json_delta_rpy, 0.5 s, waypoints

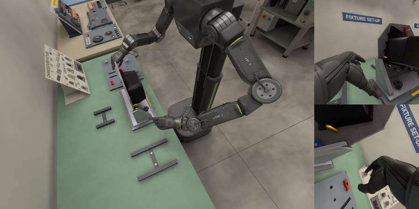R 550 -172 1049, 39 -23 -89, 85 47 25, 23, tips 13 15 104, 13 64 105, 5 37 62, -8 34 55, -18 33 49. L 444 312 1033, 30 -73 -62, -89 2 -45, 61, tips 13 11 103, 13 -89 104, 6 -37 63, -8 -34 55, -18 -33 50. Base. Camera 522 691 1701, -13 -56 -82, -92 38 -11

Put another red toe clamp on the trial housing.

{"right": {"position": {"x": 77.7, "y": -26.5, "z": -84.0}, "rotation": {"roll": 16.1, "pitch": 26.9, "yaw": -17.9}, "thumb": {"thumb_x": 0.1, "thumb_y": 0.2, "thumb_z": 0.0}, "index": {"index_x": 0.1, "index_y": 0.5, "index_z": 0.0}, "middle": {"middle_x": 0.0, "middle_y": 0.0, "middle_z": 0.1}, "ring": {"ring_x": 0.0, "ring_y": 0.0, "ring_z": 0.1}, "little": {"little_x": 0.2, "little_y": 0.0, "little_z": 0.0}}, "left": {"position": {"x": 0.1, "y": 0.0, "z": -0.1}, "thumb": {"thumb_x": 0.3, "thumb_y": -0.7, "thumb_z": 0.1}, "index": {"index_x": 0.5, "index_y": -0.3, "index_z": 0.4}, "middle": {"middle_x": 0.0, "middle_y": 0.0, "middle_z": -0.1}, "ring": {"ring_x": -0.3, "ring_y": 0.1, "ring_z": -0.1}, "little": {"little_x": 0.2, "little_y": -0.1, "little_z": 0.0}}, "base": {"forward": 0.0, "left": 0.1, "turn_left": 0.0}}
